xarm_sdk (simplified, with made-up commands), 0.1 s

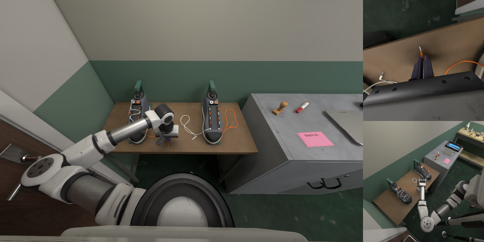R 583 76 20, 3 0 -100, 1 100 0, 5. Base. Camera 247 1 604, 63 1 -77, 1 -100 0
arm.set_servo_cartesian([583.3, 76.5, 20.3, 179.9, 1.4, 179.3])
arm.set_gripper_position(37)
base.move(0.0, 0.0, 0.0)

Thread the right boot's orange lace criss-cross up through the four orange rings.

arm.set_servo_cartesian([582.5, 79.3, 40.2, 180.9, 4.3, 198.4])
arm.set_gripper_position(0)
